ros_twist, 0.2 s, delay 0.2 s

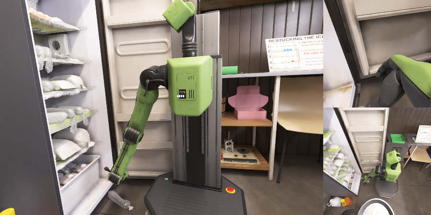R -80 -544 191, -26 -63 -73, -96 27 11, 64, tips 15 7 125, 21 87 126, 4 86 126, -13 87 122. Base. Camera 818 150 882, -92 -35 -19, -35 94 -5

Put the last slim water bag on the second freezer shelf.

twist: {linear: {x: -0.001, y: 0.000, z: -0.085}, angular: {x: 0.00, y: 0.00, z: 0.00}}
gripper: {position: 0.064}
thumb: {thumb_x: 0.000, thumb_y: 0.000, thumb_z: 0.000}
index: {index_x: 0.000, index_y: 0.000, index_z: 0.000}
middle: {middle_x: 0.000, middle_y: 0.000, middle_z: 0.000}
ring: {ring_x: 0.000, ring_y: 0.000, ring_z: 0.000}
cmd_vel: {linear: {x: 0.000, y: 0.000}, angular: {z: 0.00}}
